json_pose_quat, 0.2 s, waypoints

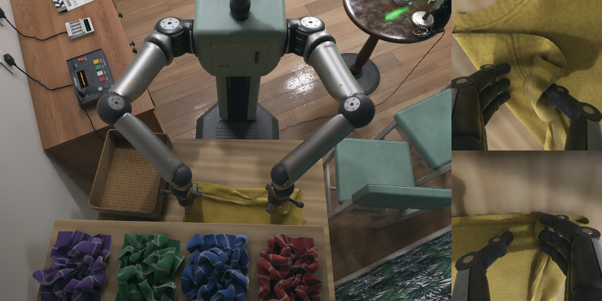R 568 -191 772, -3 0 -100, -100 0 3, 35, tips 0 -27 145, 23 25 147, 0 25 146, -23 25 146. L 563 153 770, -3 3 -100, 85 -53 -4, 45, tips 0 32 145, 23 -30 146, 0 -31 147, -23 -30 147. Base. Camera 852 -10 2008, -38 -3 -93, -2 100 -3
{"right": {"position": [0.568, -0.191, 0.772], "rotation": [0.011, 0.707, -0.707, -0.009], "gripper": 0.035, "thumb": [0.000, -0.027, 0.145], "index": [0.023, 0.025, 0.147], "middle": [0.000, 0.025, 0.146], "ring": [-0.023, 0.025, 0.146]}, "left": {"position": [0.563, 0.153, 0.770], "rotation": [0.019, -0.875, -0.483, 0.007], "gripper": 0.045, "thumb": [0.000, 0.032, 0.145], "index": [0.023, -0.030, 0.146], "middle": [0.000, -0.031, 0.147], "ring": [-0.023, -0.030, 0.147]}, "base": [0.000, 0.000, 0.000]}

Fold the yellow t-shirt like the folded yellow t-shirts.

{"right": {"position": [0.580, -0.191, 0.772], "rotation": [0.011, 0.707, -0.707, -0.008], "thumb": [0.000, -0.027, 0.144], "index": [0.023, 0.026, 0.147], "middle": [0.000, 0.026, 0.146], "ring": [-0.023, 0.026, 0.147]}, "left": {"position": [0.578, 0.143, 0.770], "rotation": [0.020, -0.874, -0.486, 0.007], "gripper": 0.047, "thumb": [0.000, 0.033, 0.145], "middle": [0.000, -0.031, 0.146], "ring": [-0.023, -0.031, 0.147]}}
